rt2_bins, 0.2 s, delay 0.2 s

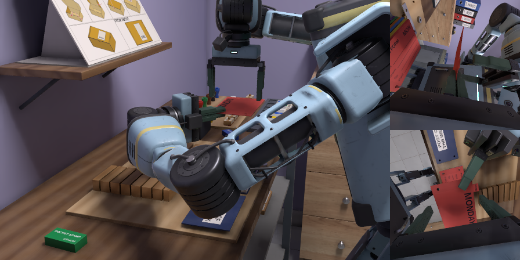R 336 -8 1090, 0 0 -100, 100 0 0, 110. L 366 28 1050, -65 -76 1, 0 1 100, 1. Base. Camera 73 1080 1357, 31 -90 -31, -95 -32 0

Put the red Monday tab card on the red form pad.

0 128 126 119 128 128 127 0 128 128 128 128 128 128 255 128 128 128
